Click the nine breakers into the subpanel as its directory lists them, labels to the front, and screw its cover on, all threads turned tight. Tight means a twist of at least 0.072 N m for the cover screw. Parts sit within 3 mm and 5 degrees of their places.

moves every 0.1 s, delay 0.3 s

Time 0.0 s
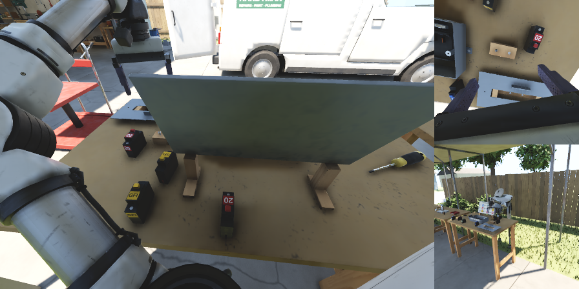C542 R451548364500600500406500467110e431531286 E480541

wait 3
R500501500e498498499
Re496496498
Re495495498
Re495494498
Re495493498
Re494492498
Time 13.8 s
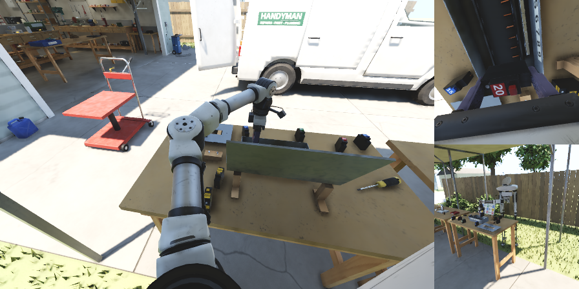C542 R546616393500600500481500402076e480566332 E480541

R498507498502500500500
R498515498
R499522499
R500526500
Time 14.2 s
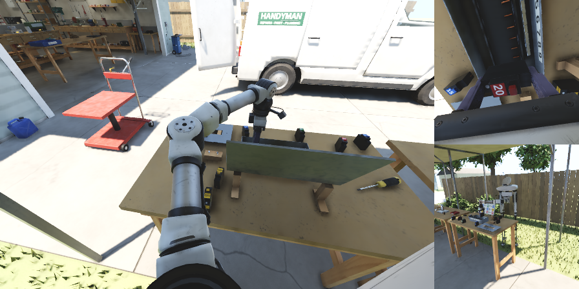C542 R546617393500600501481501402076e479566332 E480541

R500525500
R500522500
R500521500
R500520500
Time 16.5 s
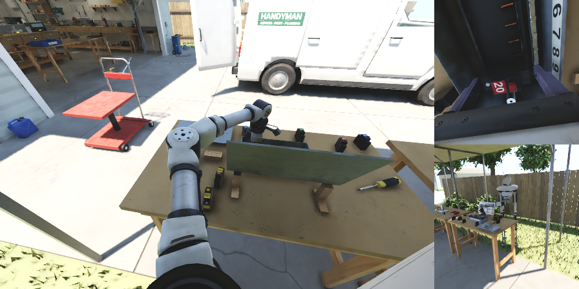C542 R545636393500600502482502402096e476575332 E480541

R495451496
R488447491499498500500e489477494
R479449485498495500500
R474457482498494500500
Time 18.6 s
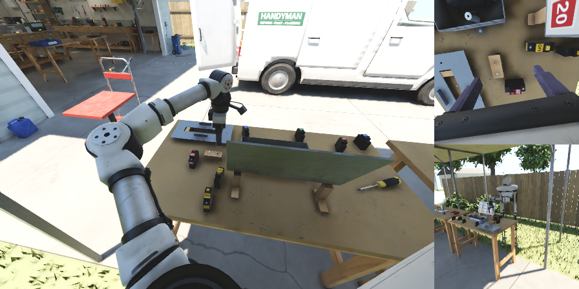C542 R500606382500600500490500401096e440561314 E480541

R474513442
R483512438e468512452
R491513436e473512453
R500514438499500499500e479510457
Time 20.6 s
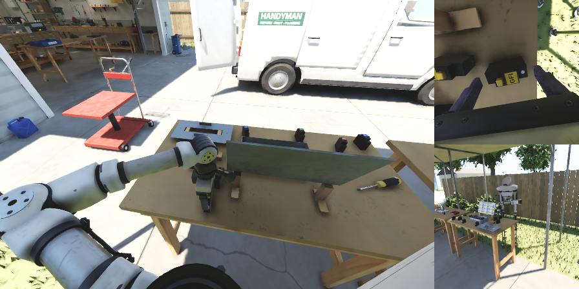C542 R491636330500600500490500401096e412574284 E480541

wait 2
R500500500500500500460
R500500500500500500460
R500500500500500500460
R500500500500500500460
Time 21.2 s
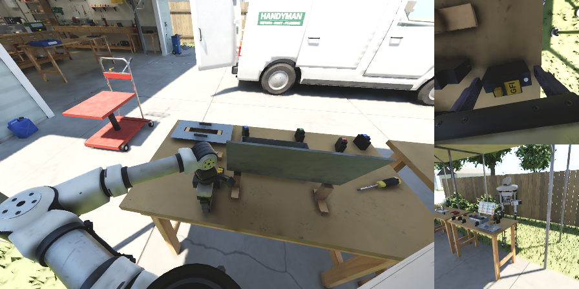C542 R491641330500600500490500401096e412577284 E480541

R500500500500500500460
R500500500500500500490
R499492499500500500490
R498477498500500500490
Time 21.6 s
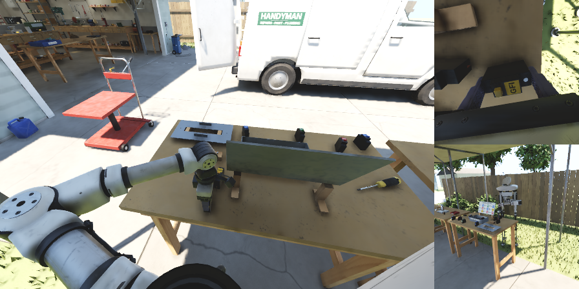C542 R491641330500600500490500401075e412577284 E480541

R495461498
R491449497
R479451498e493482479
R462464500
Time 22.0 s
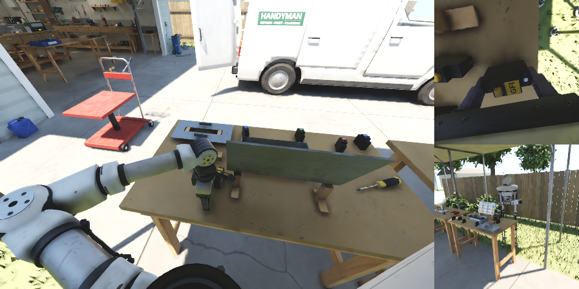C542 R490635330500600500490500401075e412575284 E480541

R457478512
R464487531
R481493549500500501500
R498497559
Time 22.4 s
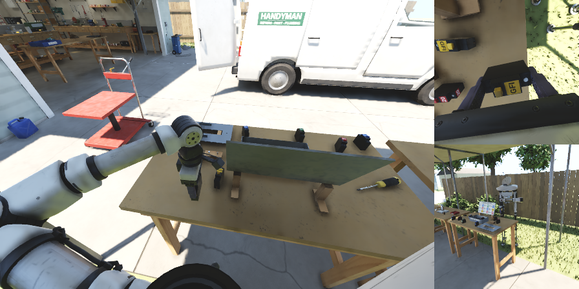C542 R479617330501600500490500401075e409568275 E480541

R509498563500492501500
R513497564501478501500
R518497560501464501500
R524498554501454500500
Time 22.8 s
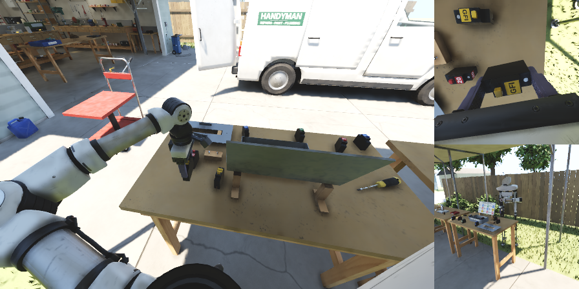C542 R473614350500600499491499400075e412567281 E480541

R529499545501448500500
R534499536501446501500
R538499527501446501500
R541499519501447500500
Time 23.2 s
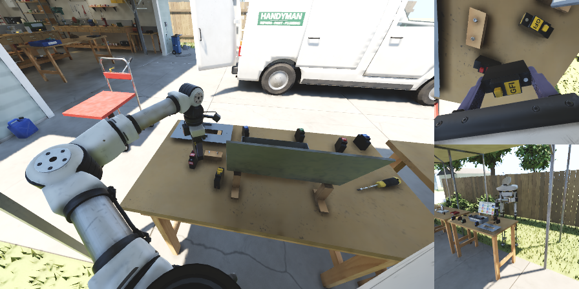C542 R481613374501600499544499410075e425563300 E480541

R542500512501447500500
R542500508501447500500e528495519
R542500506500447500500
R542500506500447500500
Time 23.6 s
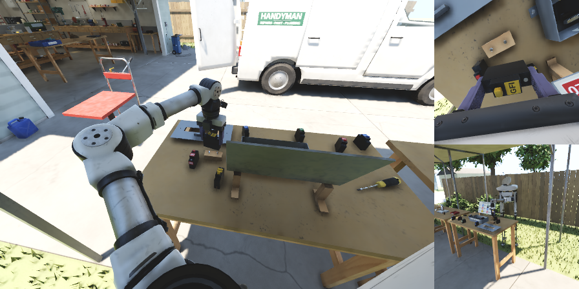C542 R497613384500600500595500467075e439560312 E480541

R544500506500447500500
R546500506501447500500
R550500506500447501500
R555499507500448501500
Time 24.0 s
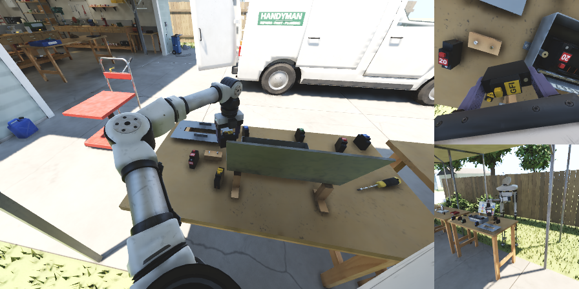C542 R515613387500600500590500543075e451557320 E480541

R559501507500457500500
R560505507501472500500
R547516506501486500500
R526531504
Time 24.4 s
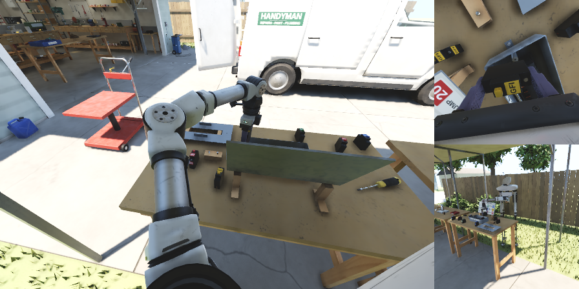C542 R537613389499600500537501593075e469554326 E480541

R508538503
R500535501
R498523500
R498510500
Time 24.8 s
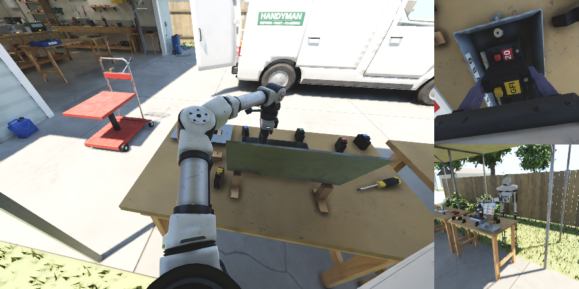C542 R553622391499600500519500598075e486559331 E480541

hold
hold
R499505499
R498510499
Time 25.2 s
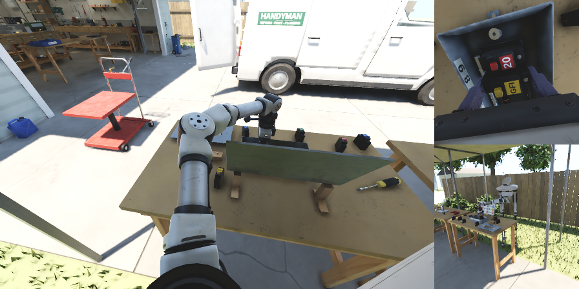C542 R553630392499600500519500598075e486564332 E480541

R498515499
R500517500
R500518500
R500517500
R500514500
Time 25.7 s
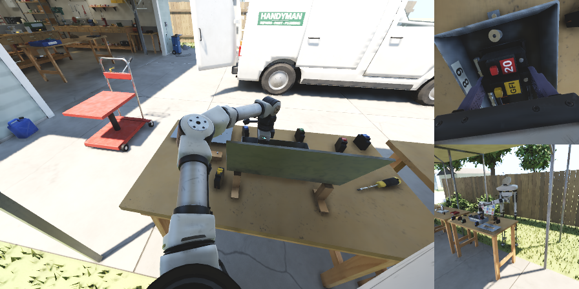C542 R552634391499600500519500598075e485565332 E480541

R501513500
R501505500
R501498500
R501496500
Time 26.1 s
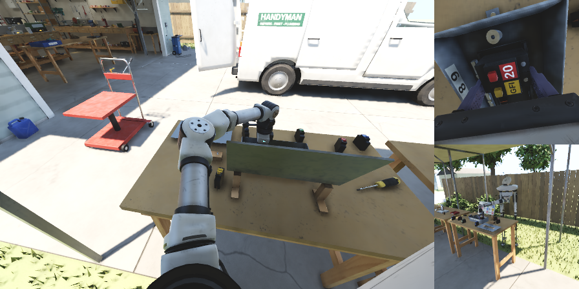C541 R552637392499600500519500598075e486568333 E480541

hold
R501496500
hold
R501496500500500500521
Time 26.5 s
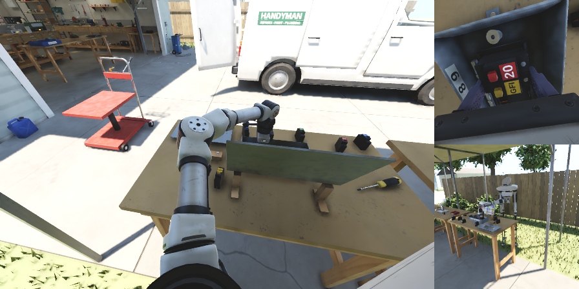C542 R552637391499600500519500598075e485567332 E480541

hold
hold
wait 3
R500498500
R500485500
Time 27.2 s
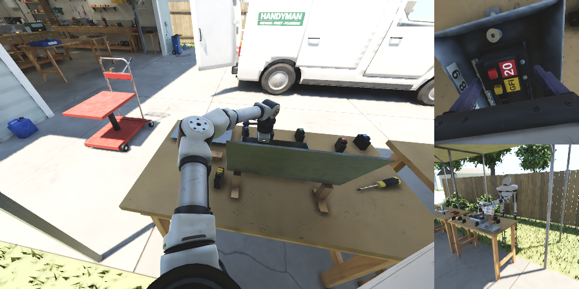C542 R552636392499600500519500598096e485566332 E480541

R498470500
R491456500
R482451500500501500500
R465461499500510500500
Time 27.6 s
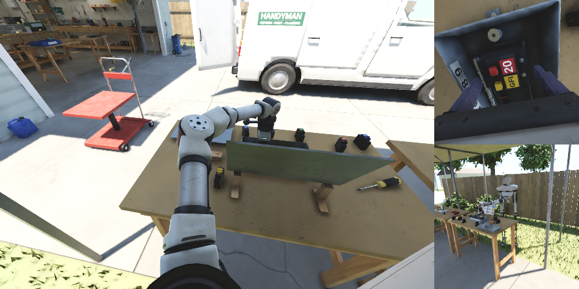C542 R553632391499600500519500598096e485565332 E480541

R448478499500522500500
R439489499499534500500
R438493499499543500500
R441494499500549500500
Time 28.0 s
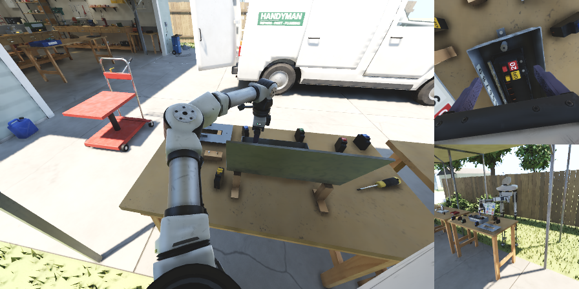C542 R542615391499600501529500596096e479556329 E480541

R443494499500551500500
R445494497500552500500
R447494493499552500500
R448494486499552500500
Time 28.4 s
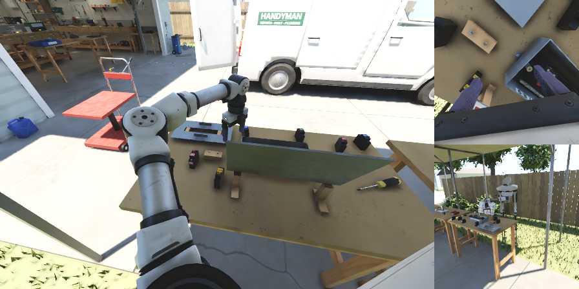C542 R516611391500600501580500560096e459555323 E480541

R449495479500551500500
R451496469500550500500
R455496460500547500500
R462496453500538501500e460506458
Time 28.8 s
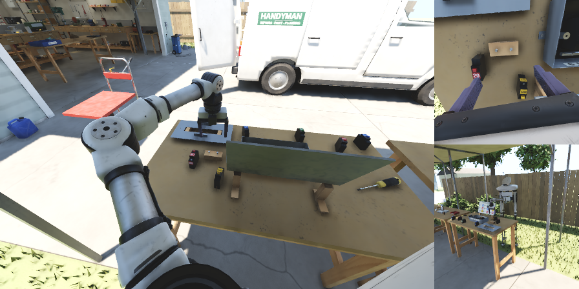C542 R493609387500600500599500489096e443557315 E480541

R468496449499527501500
R476498453499514500500
R483498462499505500500
R492499478
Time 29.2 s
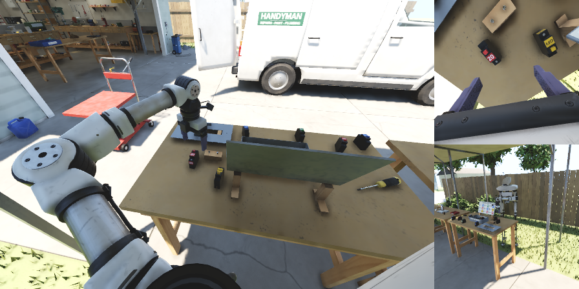C542 R475607370500600501575501434096e425558299 E480541

hold
hold
hold
E502500
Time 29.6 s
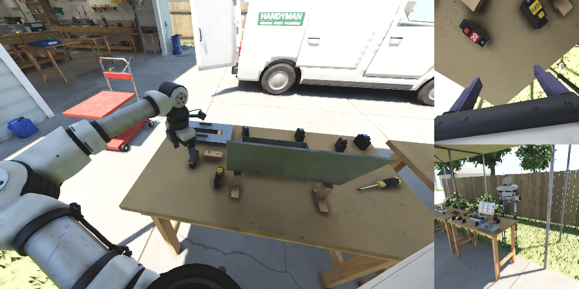C542 R469606357500600500569500427096e416559285 E480541

E519503
E548508
E580514
E599517
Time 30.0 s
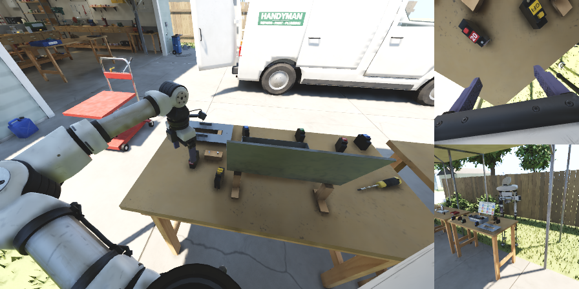C542 R470606357500600500569500427096e416559285 E481541

E597517
E574513
hold
hold
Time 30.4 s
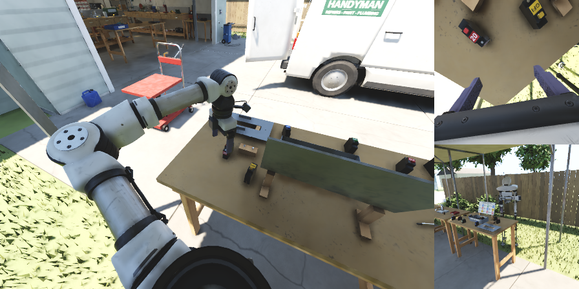C545 R512605360500600500542500409096e438557309 E499544

hold
hold
hold
hold
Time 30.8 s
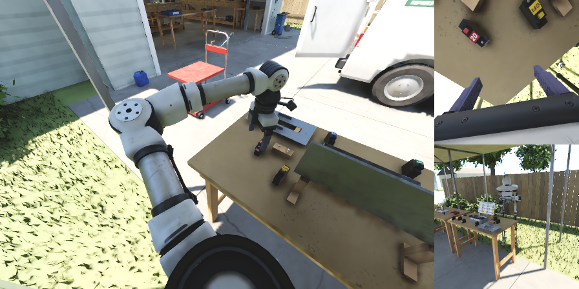C547 R538604355500600500524500403096e455557319 E510546

hold
B501501502
B504503509
B507508520
B511513531
B514517541
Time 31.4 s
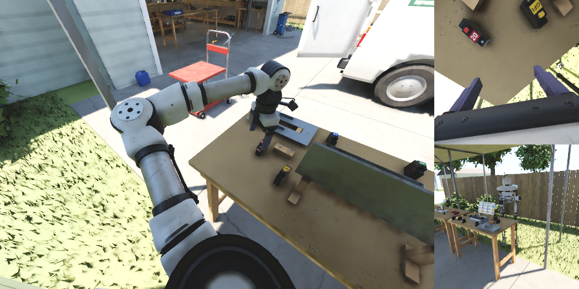C547 R538604355500600500524500403096e456557320 E510546

B517520550
B520524558
B522527564
B524530570
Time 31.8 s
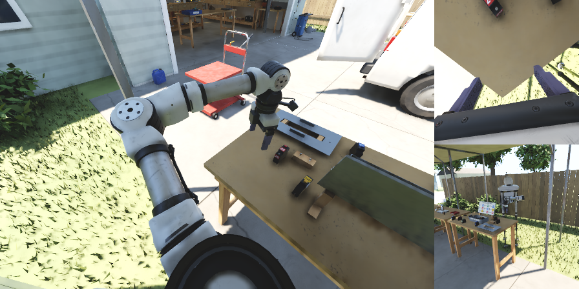C547 R538604355500600500524500403096e459557319 E510546

B525532574
B526533578
B526533579
B527533579
